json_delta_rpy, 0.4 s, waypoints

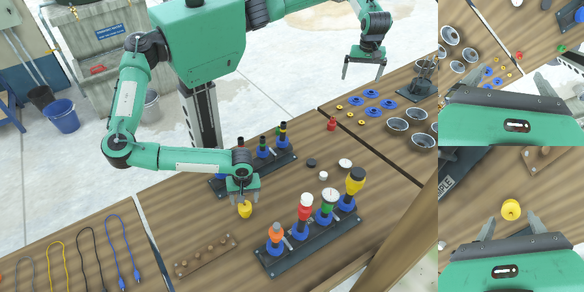R 596 -147 101, 1 -1 -100, -41 -91 0, 72. L 491 455 319, 0 0 -100, -73 -69 0, 108. Base. Camera 1093 -414 983, -64 26 -72, 48 87 -11

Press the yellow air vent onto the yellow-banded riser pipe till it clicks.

{"right": {"position": {"x": -0.6, "y": 0.6, "z": -54.4}}, "left": {"position": {"x": -0.3, "y": -0.1, "z": 0.1}}, "base": {"forward": 0.1, "left": 0.0, "turn_left": 0.0}}
